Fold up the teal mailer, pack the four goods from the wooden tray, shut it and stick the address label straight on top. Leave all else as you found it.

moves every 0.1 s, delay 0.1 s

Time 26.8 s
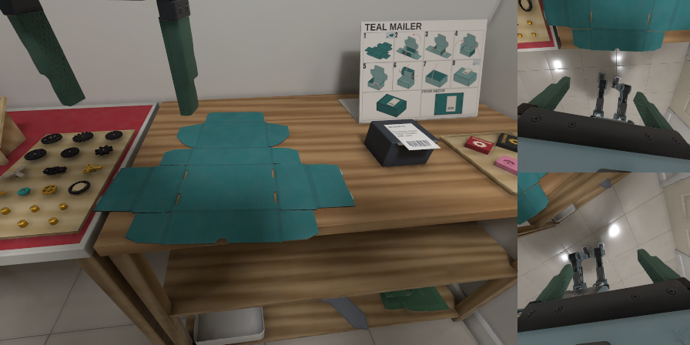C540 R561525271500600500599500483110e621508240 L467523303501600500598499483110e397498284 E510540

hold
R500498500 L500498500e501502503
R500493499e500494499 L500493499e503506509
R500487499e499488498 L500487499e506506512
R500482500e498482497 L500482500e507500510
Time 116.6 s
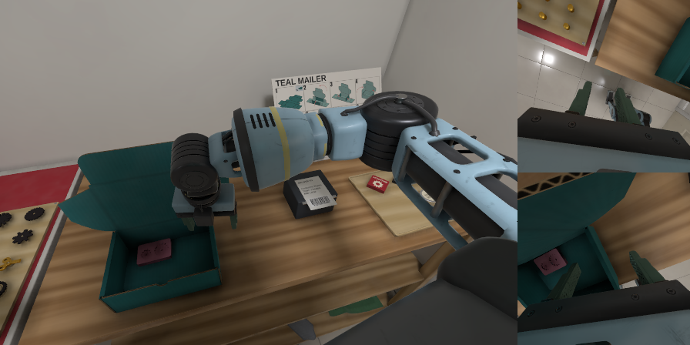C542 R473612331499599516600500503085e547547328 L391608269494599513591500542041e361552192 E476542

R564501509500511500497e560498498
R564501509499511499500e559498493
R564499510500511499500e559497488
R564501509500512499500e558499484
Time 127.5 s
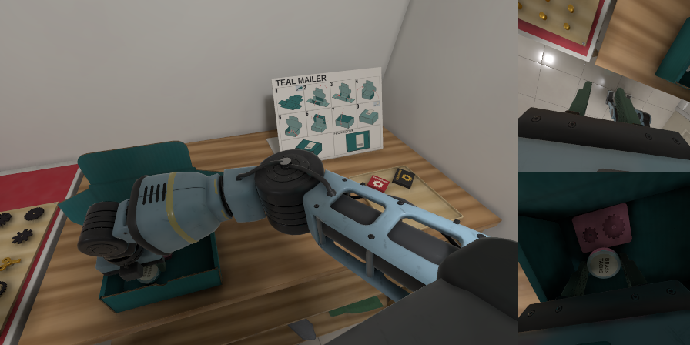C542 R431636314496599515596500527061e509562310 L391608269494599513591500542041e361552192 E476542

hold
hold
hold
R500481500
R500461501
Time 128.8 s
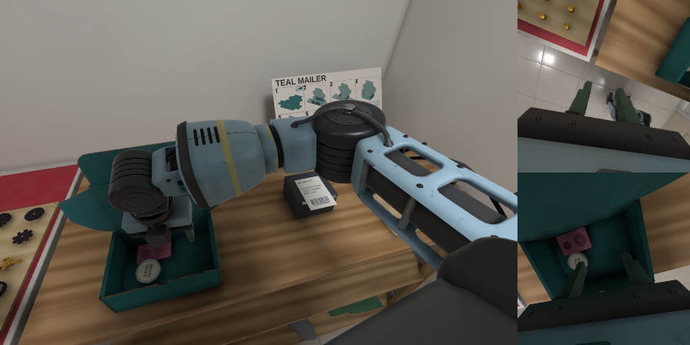C542 R453612322497598518599500517065e528549323 L391608269494599513591500542041e361552192 E476542

R564501516501509500500e559495512
R563501516501509500500e561496508
R564500516502509499500e559496503
R564502515502509499500e559498498
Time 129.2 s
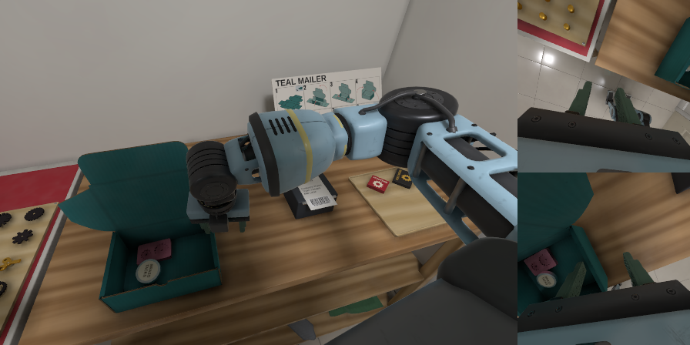C542 R480612329499598521600500504065e553546329 L391608269494599513591500542041e361552192 E476542

R563499516502508500500e560497493
R564500516502508499503e560497488
R564501516502509499500e558498484
R563500516502509499500e558499479
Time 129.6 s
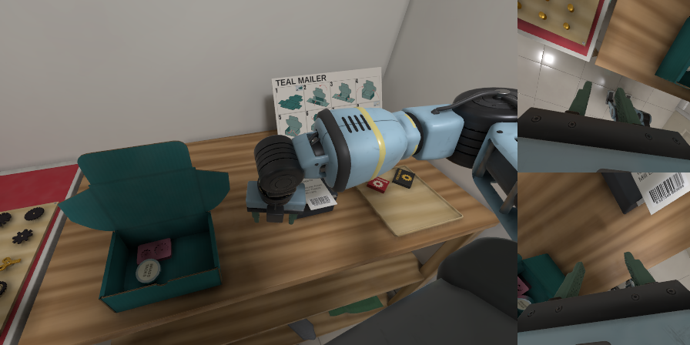C542 R508612336502597524600500492068e579545326 L391608270494599513591500542041e361552192 E476542

R563501515501508499500e555500475
R563499516502508500500e553499470
R563501516502509500500e550500467
R563500518502509499500e544501466
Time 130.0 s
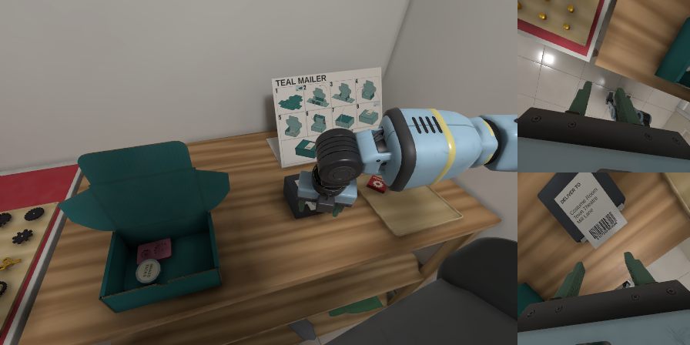C542 R538613344506596526597501477068e609545312 L391608269494599513591500542041e361552192 E476542

R561501523502509499500e536501468
R559501528502508499503e529501471
R556502533502508499500e520501478
R554503537502508498500
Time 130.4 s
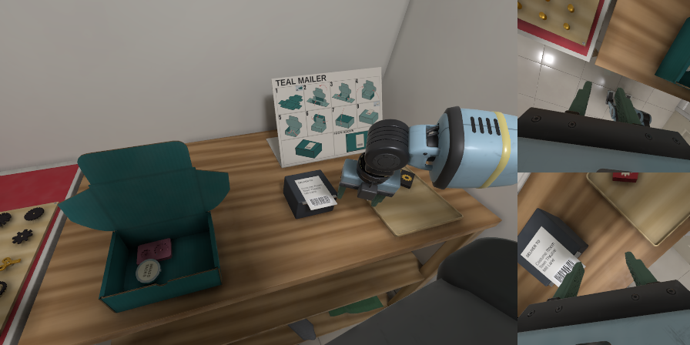C542 R560613354509596528594500467071e620545302 L391608269494599513591500542041e361552192 E476542

R552504539502508498500
R551503540502508499500
R552503540502508499500
R551503540502508499500
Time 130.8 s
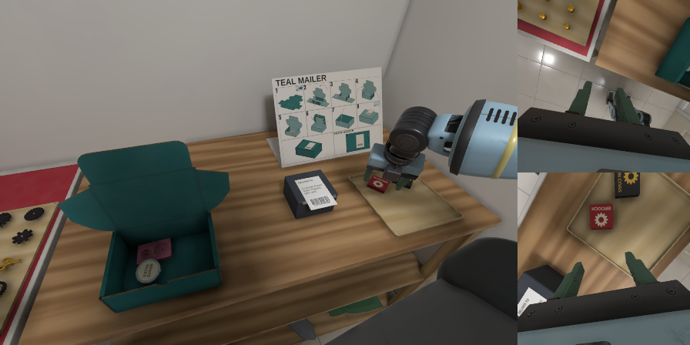C542 R582614371514595529590500456071e624546297 L391608269494599513591500542041e361552192 E476542

R551503540502508499500
R550503540502508499503e488499515
R550503540502508498500
R546501538502507498500
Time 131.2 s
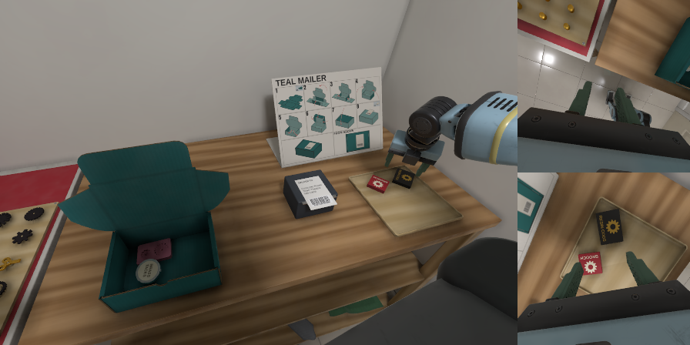C542 R604616388519594529584500445074e621546301 L391608269494599513591500542041e361552192 E476542

R529502524501504499500
R510501509
hold
hold
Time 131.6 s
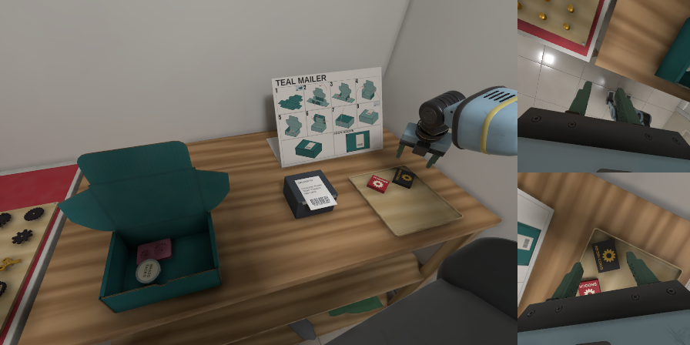C542 R615616397521594529581500441074e615547306 L391608269494599513591500542041e361552192 E476542

hold
hold
R499500501
R499500501
hold
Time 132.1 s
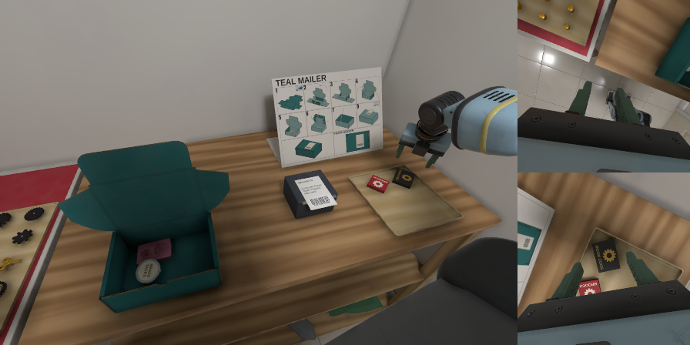C542 R615616397521593529581500441074e615547306 L391608269494599513591500542041e361552192 E476542

hold
R502519502500499500497
R504536504
R504541504500499500500
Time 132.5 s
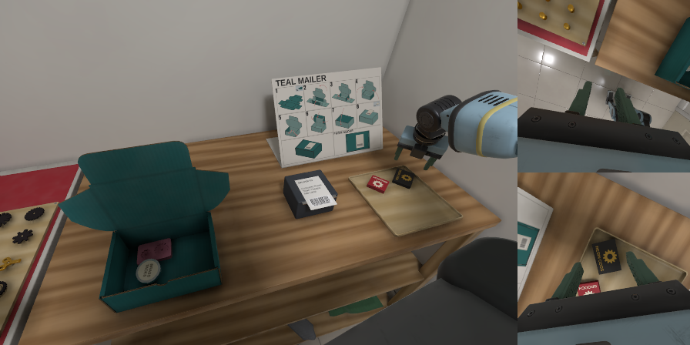C542 R615622398521593529581500442071e614548308 L391608270494599513591500542041e361552193 E476542

R502535503
R501526500
R500517500
R500508500
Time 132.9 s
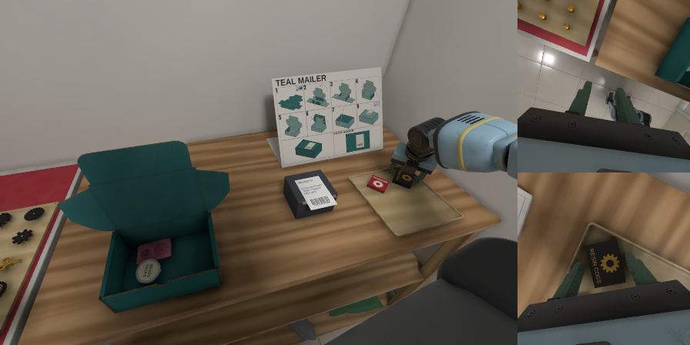C542 R616635399521593529582500442071e610555311 L391608269494599513591500542041e361552192 E476542

R500503500
hold
R500501500500500500497
hold
R501501500500500500497
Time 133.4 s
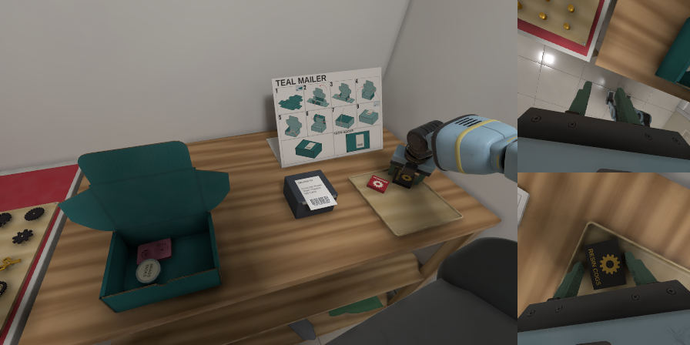C542 R616636399520593530582501442068e609556311 L391608269494599513591500542041e361552192 E476542

hold
R501501500499500499497
hold
R500501500500500500497
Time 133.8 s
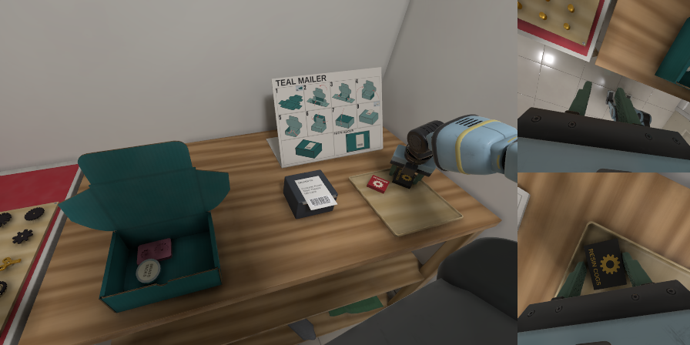C542 R616636399520593529582500442063e609556311 L391608269494599513591500542041e361552193 E476542

R500501500500500500500
R501501499500500500497
hold
R501501500499500499497
